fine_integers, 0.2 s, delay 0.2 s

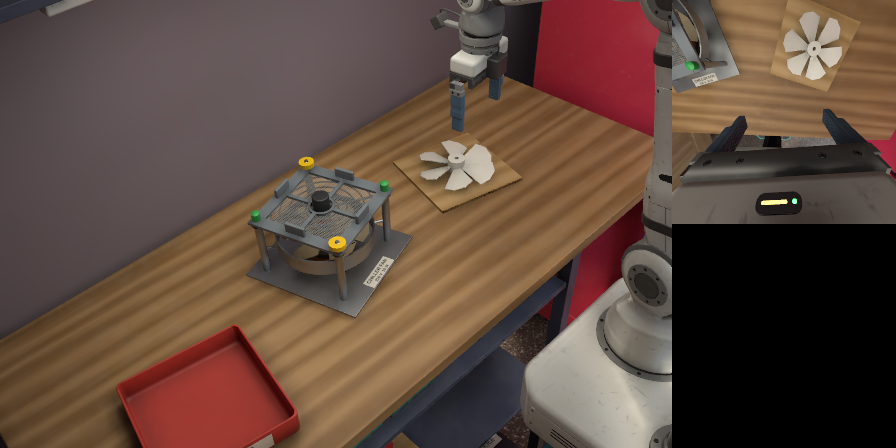R 488 -70 246, 0 0 -100, 14 -99 0, 110. Camera -188 773 941, 60 -44 -66, -66 -75 -9
48755,-7049,24596,31313,2162,14,11000

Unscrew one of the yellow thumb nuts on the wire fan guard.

51548,3346,25229,31189,3660,-13,11000
